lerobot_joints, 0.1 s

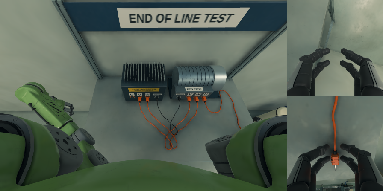R joints 73 26 0 75 133 128 155, 215 -661 21, -3 1 -100, -7 -100 0, 27, tips 18 -22 146, 18 21 146, -18 22 146, -18 -21 147. L joints 49 -16 60 69 120 148 -1, 341 491 112, 0 0 -100, -30 95 0, 27, tips 19 22 146, 18 -21 147, -18 -22 147, -18 22 146. Torso joints 800. Base. Head 0 61. Camera 98 -1 779, 49 0 -87, 0 -100 0
{"right_j1.pos": 73.2, "right_j2.pos": 25.8, "right_j3.pos": 0.2, "right_j4.pos": 75.3, "right_j5.pos": 133.0, "right_j6.pos": 127.8, "right_j7.pos": 155.2, "right_grip.pos": 22, "right_thumb_x.pos": 18.1, "right_thumb_y.pos": -21.7, "right_thumb_z.pos": 146.4, "right_index_x.pos": 18.4, "right_index_y.pos": 21.5, "right_index_z.pos": 146.5, "right_middle_x.pos": -18.4, "right_middle_y.pos": 21.6, "right_middle_z.pos": 146.5, "right_ring_x.pos": -18.4, "right_ring_y.pos": -21.5, "right_ring_z.pos": 146.8, "left_j1.pos": 48.6, "left_j2.pos": -15.6, "left_j3.pos": 59.8, "left_j4.pos": 68.6, "left_j5.pos": 119.8, "left_j6.pos": 148.3, "left_j7.pos": -1.4, "left_grip.pos": 22, "left_thumb_x.pos": 18.8, "left_thumb_y.pos": 21.9, "left_thumb_z.pos": 146.2, "left_index_x.pos": 18.4, "left_index_y.pos": -21.3, "left_index_z.pos": 146.6, "left_middle_x.pos": -18.4, "left_middle_y.pos": -21.8, "left_middle_z.pos": 146.8, "left_ring_x.pos": -18.4, "left_ring_y.pos": 21.7, "left_ring_z.pos": 146.4, "t1.pos": 799.5, "forward.pos": 0.0, "left.pos": 0.0, "turn_left.pos": 0.0, "pan.pos": 0.3, "tilt.pos": 60.8}

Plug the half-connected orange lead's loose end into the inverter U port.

{"right_j1.pos": 73.2, "right_j2.pos": 25.7, "right_j3.pos": -0.2, "right_j4.pos": 75.1, "right_j5.pos": 134.0, "right_j6.pos": 126.3, "right_j7.pos": 156.1, "right_grip.pos": 15, "right_thumb_x.pos": 18.1, "right_thumb_y.pos": -16.7, "right_thumb_z.pos": 146.4, "right_index_x.pos": 18.4, "right_index_y.pos": 16.5, "right_index_z.pos": 146.5, "right_middle_x.pos": -18.4, "right_middle_y.pos": 16.6, "right_middle_z.pos": 146.5, "right_ring_x.pos": -18.4, "right_ring_y.pos": -16.5, "right_ring_z.pos": 146.8, "left_j1.pos": 48.6, "left_j2.pos": -15.6, "left_j3.pos": 59.8, "left_j4.pos": 68.6, "left_j5.pos": 119.8, "left_j6.pos": 148.3, "left_j7.pos": -1.4, "left_grip.pos": 21, "left_thumb_x.pos": 18.8, "left_thumb_y.pos": 21.9, "left_thumb_z.pos": 146.2, "left_index_x.pos": 18.4, "left_index_y.pos": -21.7, "left_index_z.pos": 146.4, "left_middle_x.pos": -18.4, "left_middle_y.pos": -22.3, "left_middle_z.pos": 146.7, "left_ring_x.pos": -18.4, "left_ring_y.pos": 21.8, "left_ring_z.pos": 146.3, "t1.pos": 799.5, "forward.pos": 0.0, "left.pos": 0.0, "turn_left.pos": 0.0, "pan.pos": 0.3, "tilt.pos": 60.7}
